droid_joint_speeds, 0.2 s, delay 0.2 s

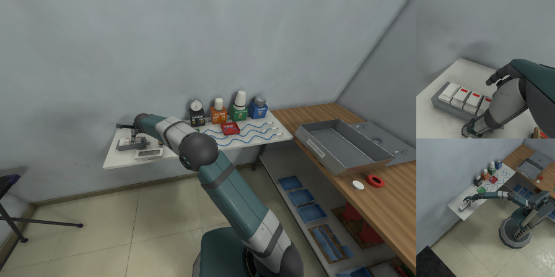R joints -48 48 63 22 45, 557 607 87, -12 50 -86, 97 24 0, 58, tips 15 -3 125, 15 96 125, 6 44 74. Torso joints 489. Base. Camera 21 176 623, 71 3 -71, 4 -100 0

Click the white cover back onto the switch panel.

[0.05, -0.56, 0.95, -0.39, 0.05, 0.40, 0.000, 0.000, 0.000, 0.000, 0.000, 0.000, 0.000, 0.000, 0.000, 0.000, 0.000, 0.000, 0.00]
